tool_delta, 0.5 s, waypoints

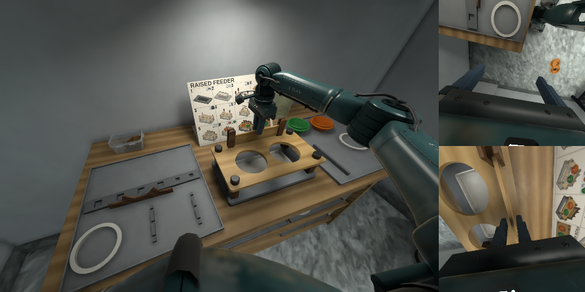R 151 374 513, 0 100 -1, -34 1 94, 20. L -443 256 58, 0 100 1, 34 1 -94, 110. Base. Head -10 42. Camera 534, 0 67 74, 100 0 0

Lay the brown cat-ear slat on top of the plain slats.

R540493431499500505503 L500500500 B500500500
